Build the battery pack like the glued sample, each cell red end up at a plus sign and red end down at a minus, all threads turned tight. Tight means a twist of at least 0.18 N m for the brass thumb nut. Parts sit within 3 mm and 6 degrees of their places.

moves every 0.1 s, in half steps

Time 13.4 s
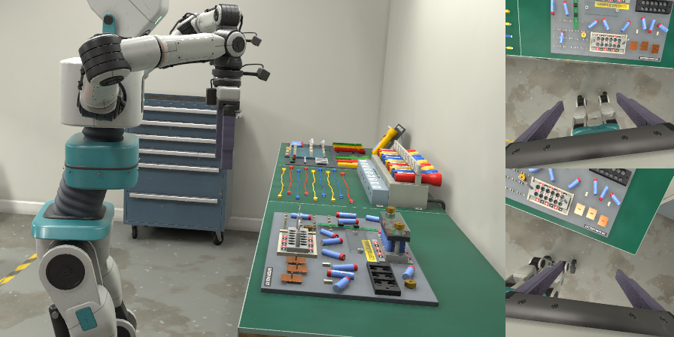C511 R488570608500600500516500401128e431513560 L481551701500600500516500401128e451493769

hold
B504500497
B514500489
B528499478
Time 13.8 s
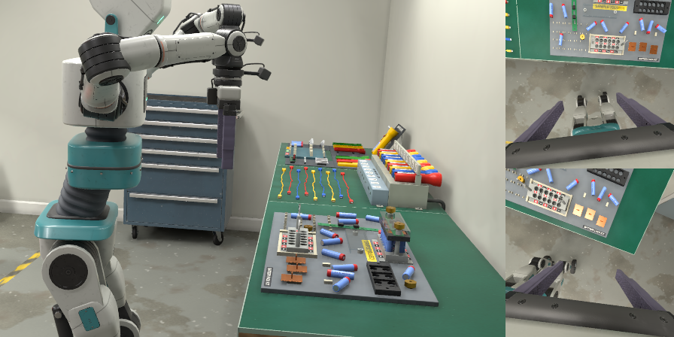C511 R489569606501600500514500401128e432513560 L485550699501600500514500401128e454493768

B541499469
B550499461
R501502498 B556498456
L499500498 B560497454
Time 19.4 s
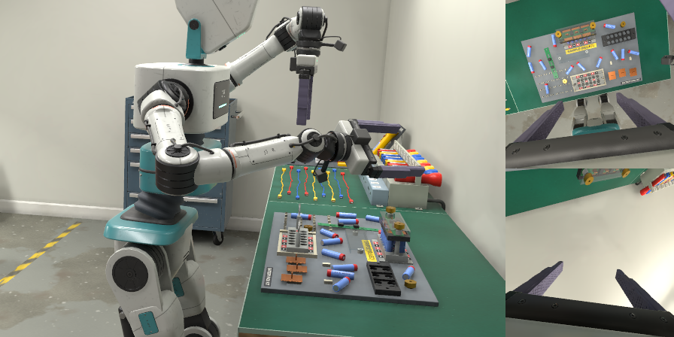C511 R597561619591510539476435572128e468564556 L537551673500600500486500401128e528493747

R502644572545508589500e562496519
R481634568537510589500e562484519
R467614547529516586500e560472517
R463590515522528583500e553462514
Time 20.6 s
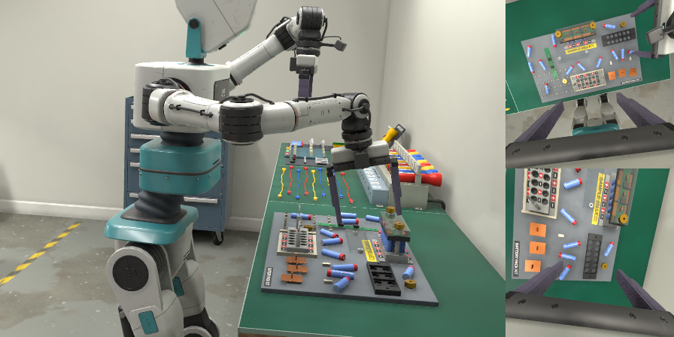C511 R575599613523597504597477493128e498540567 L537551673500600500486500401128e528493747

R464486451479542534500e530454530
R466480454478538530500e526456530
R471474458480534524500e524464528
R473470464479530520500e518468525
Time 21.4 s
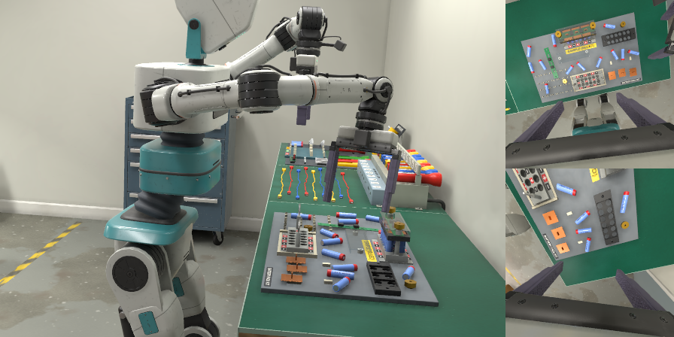C511 R564588597486596475587500451128e507525578 L537551673500600500486500401128e528493747

R496494496
R500498498500502500500
hold
hold
hold
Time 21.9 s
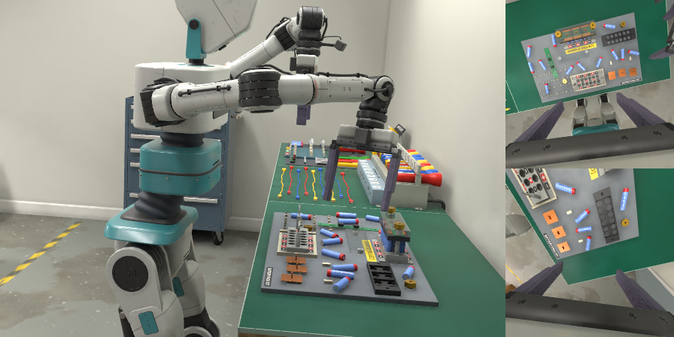C511 R563588597485596475586500449128e507525578 L537551673500600500486500401128e528493747

R500504504498500502460 L527494532500502498460
R499510508494500502460 L553490566498502494460
R501526516490500505460 L564502581495504490460
R501544518487500507460 L566516581497508486460e498520582
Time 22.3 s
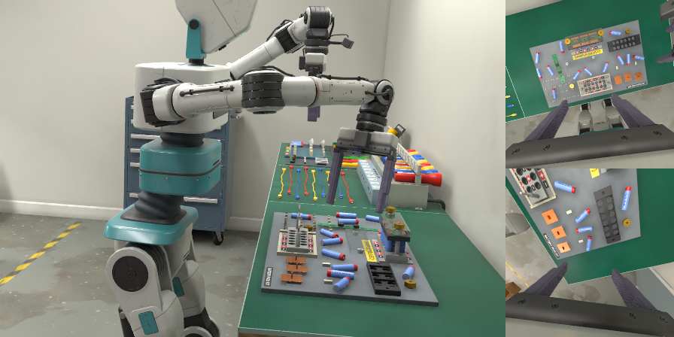C511 R563589598484595472586500449107e509526581 L544550682503600498484499401106e529495758

R501562514485500509460 L566526579497508486460e494524581
R501572514487500509460 L566530577495508486460e492530581
R499576512486500507471 L566534577495508484473e490536579
R499576508487498507500 L564538577497508484500e486538575
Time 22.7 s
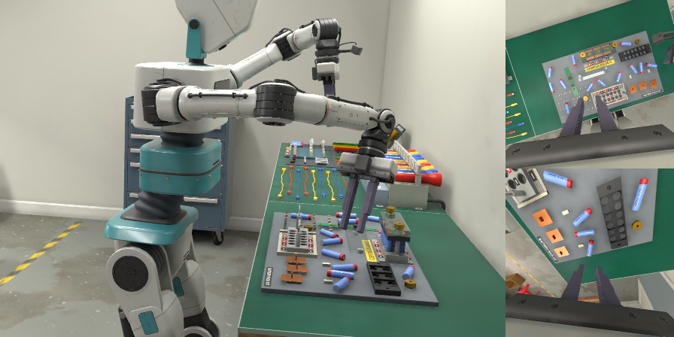C511 R563606602477589461586500449029e516533589 L561557702515599493477497403029e527502777

R500578504485498507500 L562542575497508484500e481542572
R500576502485500507500 L562542573495508484500e479544568
R498566500487500507500 L562546571495508484500e477546564
R498552498487500507500 L560550570497508484500e474546558
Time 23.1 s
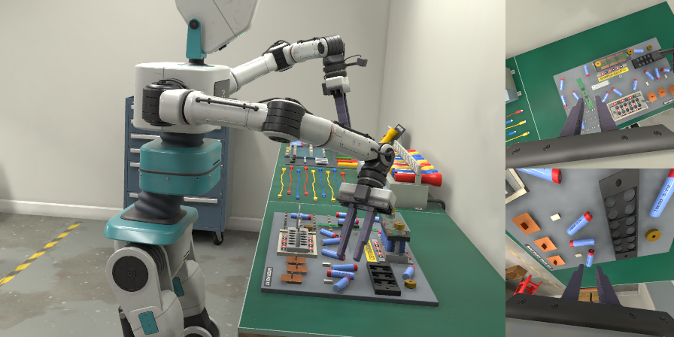C511 R563622602471583451586500450029e521543599 L575567719526596488470496405029e522512792

R500536498490500505500 L557556568497508484500e472548554
R500522500494500502500 L557560566495508484500e472550550
R500510500 L553564560495508484500e471548544
L549570558495508484500e471544538
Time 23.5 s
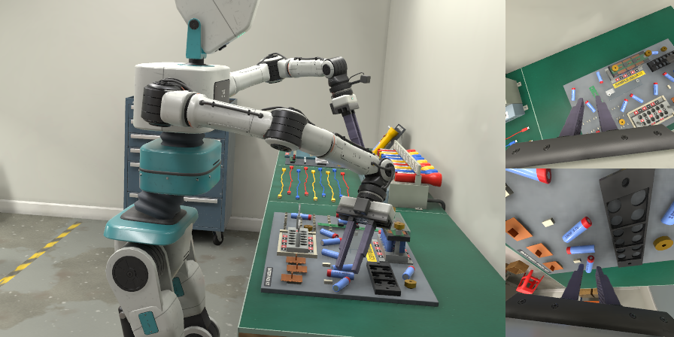C511 R563628602469579447586500449029e522548604 L586578732535592483464497407029e516523803

L546576553495508482500
L542582547495506482500
L537586541495506484500
L533590536495508484500
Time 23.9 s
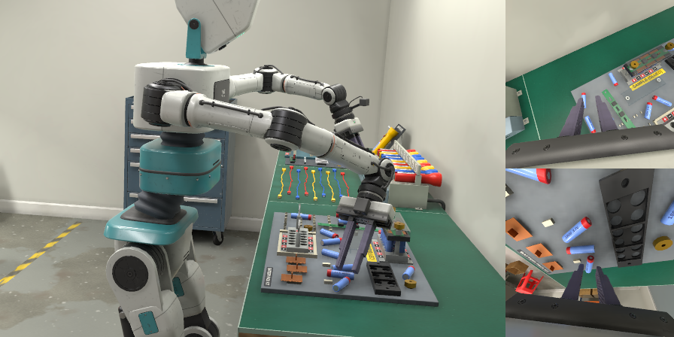C511 R563628602469579447586500449029e522548604 L596596743545587477459498409029e511533810

L526596526495508484500
L519598519495508484500e494530504
L513600511497506488500e506528494
L506594506497502492500e515528489
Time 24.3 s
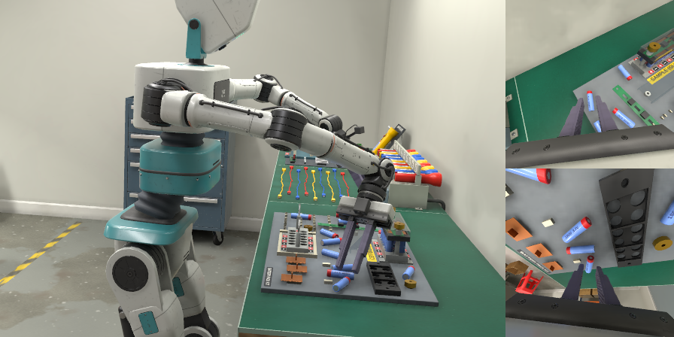C511 R563628602469579447586499449029e522548604 L602620749553580471452500412029e510540810

L502560502
L500518500
L500500500500500500500
hold
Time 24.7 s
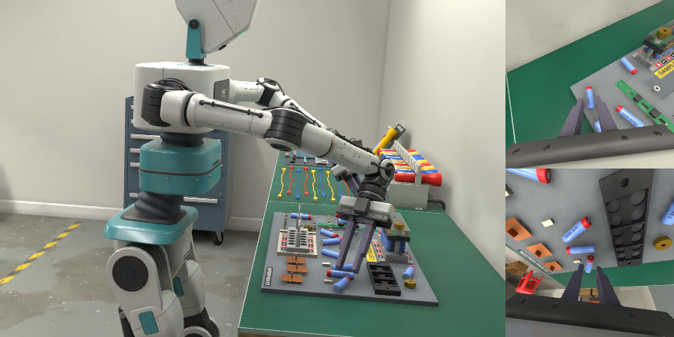C511 R563628602469579447586499449029e522548604 L602628749554579470452500412029e511543810

hold
R498520500500500502500
R498538500
R498536500
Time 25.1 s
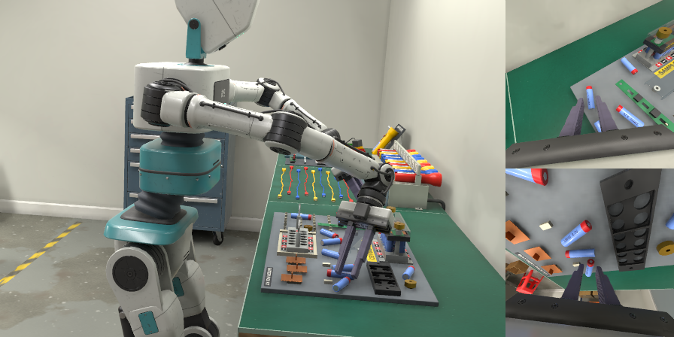C511 R563632602468579447586500449029e522551605 L602628749554579470452500412029e511543810

R500522500
hold
hold
R500500500500500500471
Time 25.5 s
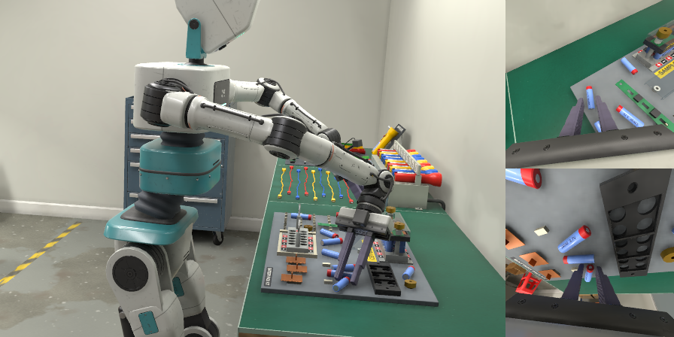C511 R563635602469579447586500449029e522552606 L602628749554579470452500412029e511543809

R500500500
hold
hold
hold
hold
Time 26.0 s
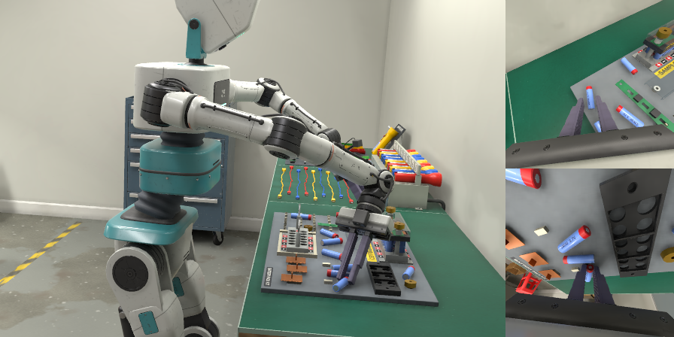C511 R563635602468579447586500449017e522552606 L602628749554579470452500412029e511543809

R500500502502498498500
R502494504513498491500
R505484508527500486500
R501464516533500483500e472456418
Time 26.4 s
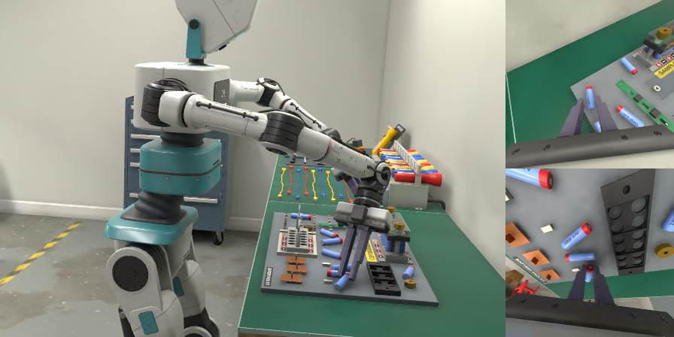C511 R563632604476587458587500450017e520549598 L602628749554579470452500412029e511543809

R496446528535500483500e466452420
R486434551533500483500e465454433
R479434570533500483500
R474444582533498483500
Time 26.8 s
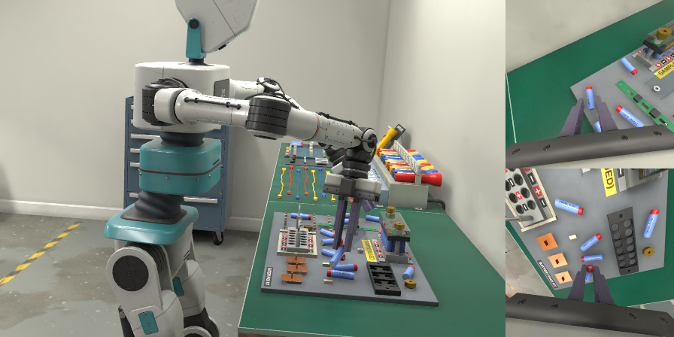C511 R560618616489598481587500451017e512539582 L602628749554579470452500412029e511542809

R471454590533498485500
R467464597533498485500
R465470599533498485500e480498477
R466476601533500483500e483500481
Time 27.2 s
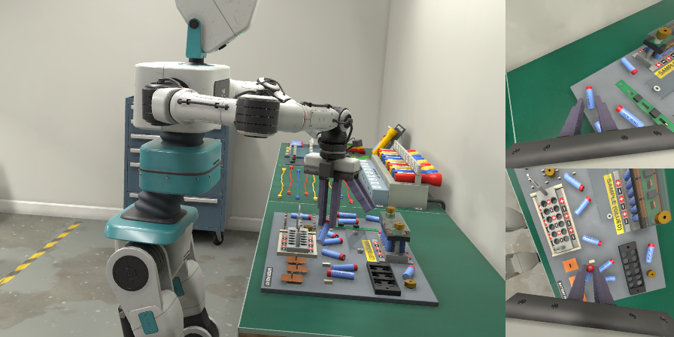C511 R554611635500600503588501453017e506537575 L602628749554579470452500412029e511542809

R466482603533500483500e485510483 L500500500
R466486603535498485500e487518485
R468488603535498483500e491520491 Le500498500
R466492603533498483500e496524496
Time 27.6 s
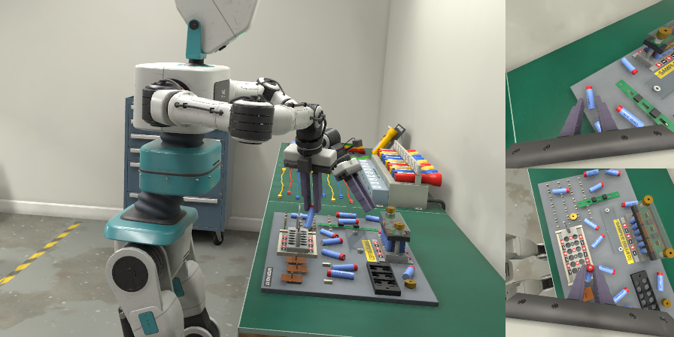C511 R546607658514595528588501453017e503540572 L602628749554579470452500412029e511542810

R466498603533498483500e500532502
R466506601533498483500e502540506
R467514597533498483500e503552510
R474524582535498481500e490564503
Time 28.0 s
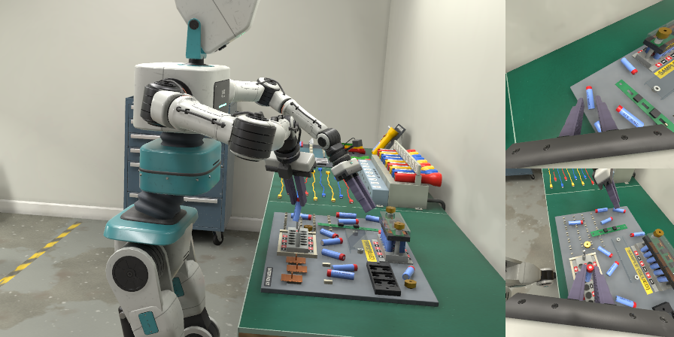C511 R538609683526581553589501455017e504549574 L602628749554579470452500412029e511542809

R481530562535498481500
R491526535533498483500
R497520516531500484500
R500512504519500490500
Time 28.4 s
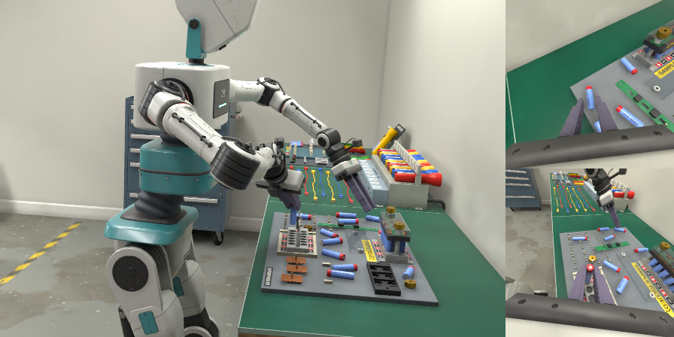C511 R535614690534562570590501456017e496564570 L602628749554579470452500412029e511542809

hold
hold
hold
R500514498 L500508498
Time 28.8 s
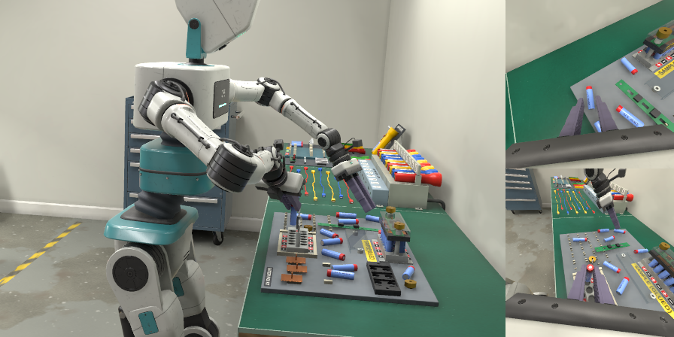C511 R536614690534562571590501456017e494565569 L602628749554579470452500412029e511542809

R500526498 L500518498
R500532500 L502522498
R500530500 L502522498
R500526500 L500520498
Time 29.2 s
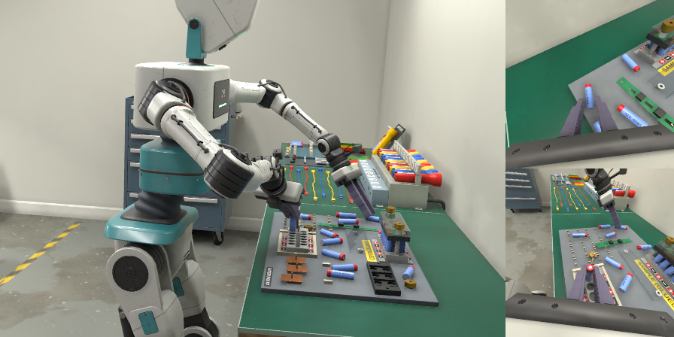C511 R536621690534562571590501456017e493568570 L602633749554579470452500412029e513544808

R500520500 L500518500
R500510500
R500502500
hold
R500500500500500500510 L500500500500500500471
R500500500500500500504
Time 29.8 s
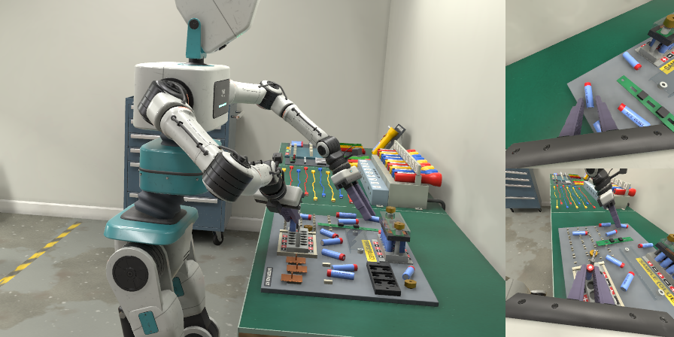C511 R536623690534562571590501456017e492570570 L602635749554579470452500412029e513545808

hold
hold
hold
hold
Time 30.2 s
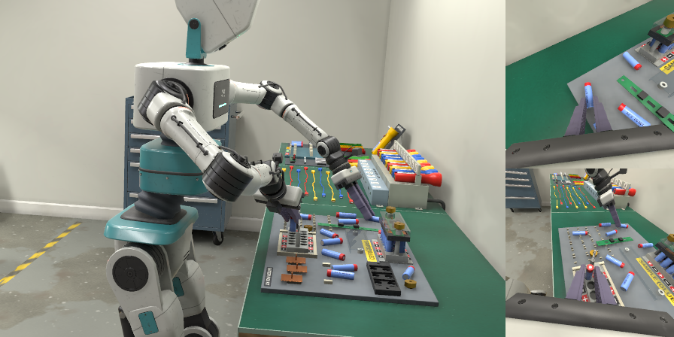C511 R536623690534562571590501456021e492570570 L603635749554579470452500412017e513545808

hold
hold
R500488500 L498496500500498506500
R500466500 L496490500501492516500
